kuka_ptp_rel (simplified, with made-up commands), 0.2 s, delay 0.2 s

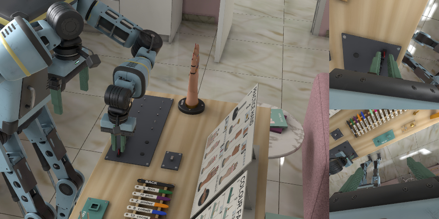R joints 125 59 -78 106 -70 115 -128, 401 -321 429, 0 0 -100, 0 -100 0, 110. L joints 79 11 -93 97 65 -86 9, 366 -18 39, -1 0 -100, -98 -20 1, 18. Torso joints 488. Base. Camera 1004 -1190 1100, -31 77 -56, 92 39 3

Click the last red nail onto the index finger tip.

L: PTP_REL {A1 0.05, A2 0.01, A3 0.05, A4 0.07, A5 0.07, A6 -0.08, A7 0.00}
L: GRIP(0.1)
